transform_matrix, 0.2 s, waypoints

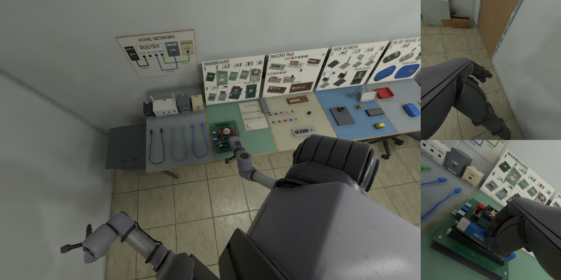R 270 -362 73, 22 -15 -96, 68 -69 26, 0, tips 15 39 123, 21 55 125, 5 54 125, -12 43 55, -28 40 51. L 501 404 216, 75 17 -65, 52 -75 41, 96, tips 15 12 123, 26 -105 124, 5 -106 125, -16 -106 122, -40 -102 103. Base. Camera 193 -45 925, 21 -29 -93, -81 -59 0
right matrix: 0.701 0.679 0.217 0.270 0.712 -0.687 -0.148 -0.362 0.048 0.258 -0.965 0.073; gripper: 0.000; thumb: 0.015 0.039 0.123; index: 0.021 0.055 0.125; middle: 0.005 0.054 0.125; ring: -0.012 0.043 0.055; little: -0.028 0.040 0.051
left matrix: 0.415 0.522 0.745 0.501 0.640 -0.750 0.168 0.404 0.647 0.407 -0.645 0.216; gripper: 0.096; thumb: 0.015 0.012 0.123; index: 0.026 -0.105 0.124; middle: 0.005 -0.106 0.125; ring: -0.016 -0.106 0.122; little: -0.040 -0.102 0.103
base: 0.000 0.000 0.000

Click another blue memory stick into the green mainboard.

right matrix: 0.700 0.680 0.217 0.270 0.712 -0.687 -0.145 -0.362 0.050 0.256 -0.965 0.073; thumb: 0.023 0.082 0.096; index: 0.019 0.030 0.112; middle: 0.005 0.031 0.110; little: -0.027 0.040 0.051
left matrix: 0.416 0.522 0.745 0.501 0.640 -0.750 0.168 0.404 0.646 0.407 -0.646 0.216
